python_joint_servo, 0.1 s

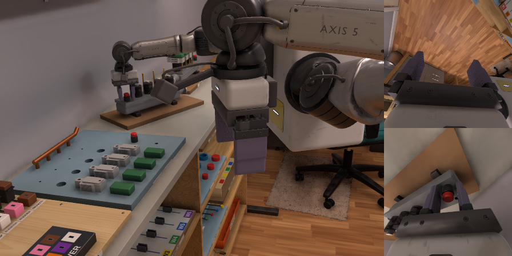R joints 60 81 -62 82 -94 87 -101, 446 -632 1007, 1 0 -100, 98 18 0, 35. L joints 31 114 -10 128 120 -95 30, 283 440 1239, 0 0 -100, 0 -100 0, 94. Torso joints 529. Base. Camera 417 943 1476, -13 -92 -37, -99 16 -5
right.servo_j([1.044, 1.419, -1.087, 1.434, -1.644, 1.518, -1.757])
right.gripper.move(0.035)
left.servo_j([0.546, 1.982, -0.174, 2.226, 2.097, -1.660, 0.530])
left.gripper.move(0.094)
torso.move(0.529)
base.move(0.000, 0.000, 0.000)

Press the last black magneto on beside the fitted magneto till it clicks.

right.servo_j([1.071, 1.424, -1.067, 1.448, -1.644, 1.564, -1.749])
right.gripper.move(0.044)
